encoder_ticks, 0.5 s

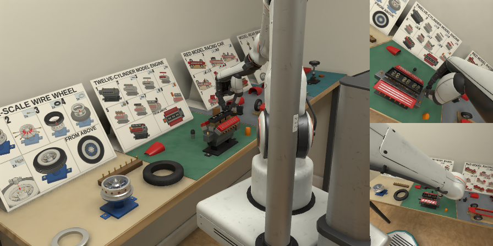R joints 44 14 114 42 50 -109, 544 -269 135, 7 2 -100, 97 24 7, 3, tips 22 49 176, 23 82 178, 10 64 89, -14 61 80, -31 59 72. Torso joints 527. Base. Camera -469 675 641, 75 -54 -38, -60 -80 -5
2545,2203,3340,2528,2614,805,3,22,49,176,23,82,178,10,64,89,-14,61,80,-31,59,72,527,0,0,2048

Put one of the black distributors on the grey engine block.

2544,2201,3344,2531,2612,804,0,24,68,170,26,65,172,10,64,89,-15,60,79,-30,59,73,527,0,0,2048
